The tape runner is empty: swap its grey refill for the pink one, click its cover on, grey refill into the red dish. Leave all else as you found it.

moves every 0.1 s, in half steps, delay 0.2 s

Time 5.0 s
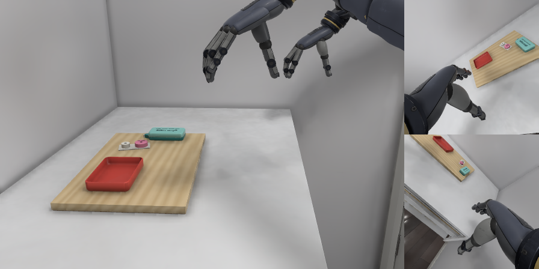C520 R573554522500600500400500498096t515488623i521606624m504606625r487607622l472604602e676490527 L516533418500600500600500502096t515512623i521394624m504394625r487393622l472396602e570514349

hold
B504500500
B516500500
B530500500
B543500500
B552500500
B556500500
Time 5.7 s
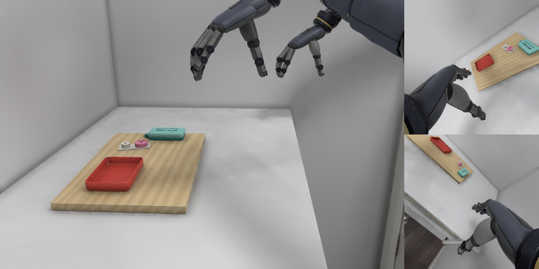C520 R565554522499600500400499498096t515488623i521606624m504606625r487607622l472604602e669490527 L507532418499600500600500502096t515512623i521394624m504394625r487393622l472396602e563514348

B556500500
B552500500
B544500500
B532500500
B518500500
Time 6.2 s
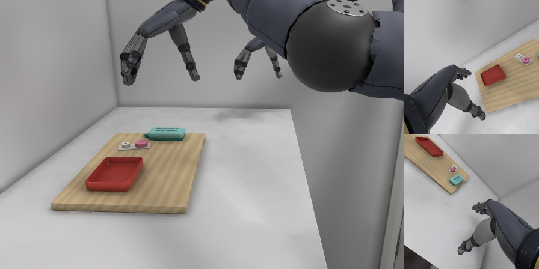C520 R534554522500600500400500498096t515488623i521606624m504606625r487607622l472604602e639490526 L476533417500600500600500502096t515512623i521394624m504394625r487393622l472396602e533514348

hold
hold
hold
hold
hold
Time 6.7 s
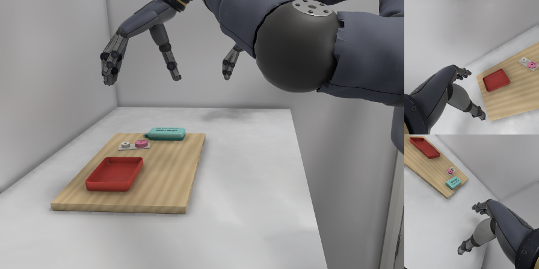C520 R528554521500600500400500498096t515488623i521606624m504606625r487607622l472604602e630490526 L471533417500600500600500502096t515512623i521394624m504394625r487393622l472396602e524514348

hold
hold
R488504492500490500500t500504501i500496501m500496500r500496500l500497502
R470510484500480500500t500512501i500488501m500488500r500488500l500491505
R457516478500472500500t500510501i500487501m500488500r500488500
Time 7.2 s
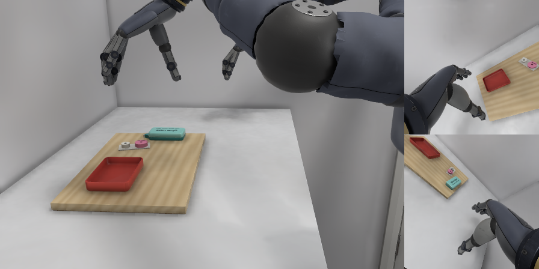C520 R528554521500600500400500497096t515488623i521605624m504606625r487607622l472604602e630490526 L471533417500600500600500502096t515512623i521394624m504394625r487393622l472396602e524514348

R449516475500466500500t500512500i500489500m500488500r500488500l501491504
R448516471500464500500t500504500i500499500m500499500r500494500
R447516469500464500500t500515501i500494501m500496500r500495500l500495502
R446518471500464500500t500503500i500499500m500499500l500497501
R446518471501464502500t501514500i500493500m500495500
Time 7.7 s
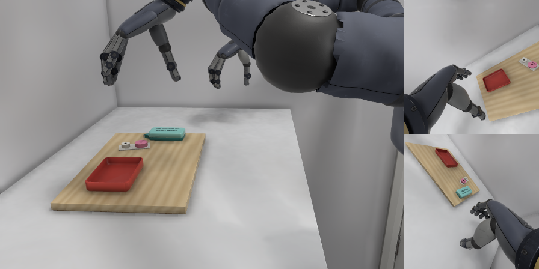C520 R515558514500600500405500467074t515503624i521591626m504593625r488590622l473592608e617502535 L470533417500600500600500502096t515512623i521394624m504394625r487393622l472396602e524514348

R448518471501464502500t500497499i500501499
R448516471500464500500t500505500i500498500m500497500
R446518471500464500500t499493500i500501500m500499500
R446518471500464500500
R447516469500462500500
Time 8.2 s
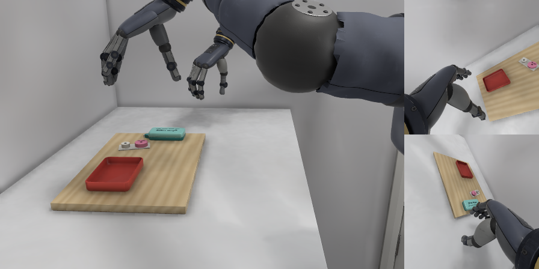C520 R501563506500600500422500437061t515512625i521587626m504588625r488588622l472590609e596528539 L470533417500600500600500502096t515512623i521394624m504394625r487393622l472396602e524514348

R447516469501462502500
R447518469501464502500
R445516470502464499500
R446516471502464499500
R448518471500464500500
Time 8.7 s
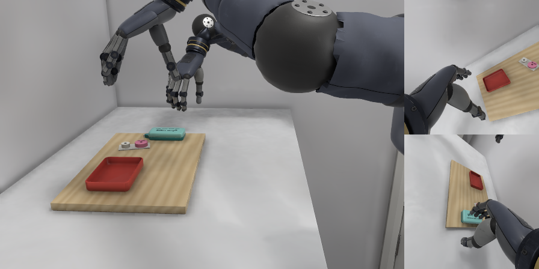C520 R486568498500600500450500414066t515506625i521587626m504588625r488588622l472590609e570548530 L470533417500600500600500502096t515512623i521394624m504394625r487393622l472396602e524514348

R448518471501464502500
R448516471501466502500
R458512475500472500500
R472508483500480500500
R486504492501490502500
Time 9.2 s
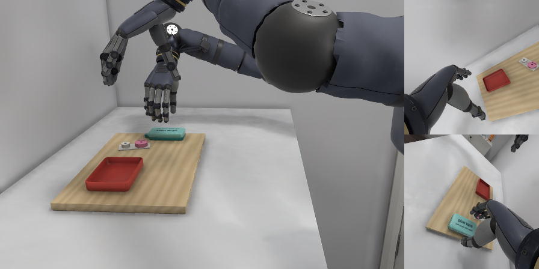C520 R471573490500600499481500402066t515506625i521587626m504588625r488588622l472590609e548548514 L470533417500600500600500502096t515512623i521394624m504394625r487393622l472396602e524514348

hold
hold
hold
R498516501502500499500
R499532503
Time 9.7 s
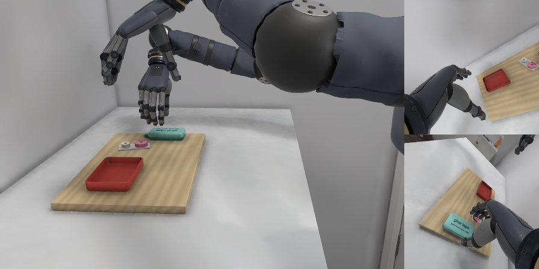C520 R468574489500600500488500401066t515506625i521587626m504588625r488588622l472590609e542546509 L470533417500600500600500502096t515512623i521394624m504394625r487393622l472396602e524514348

R501540502
R501536502
R500528500
R500516500
R500508500
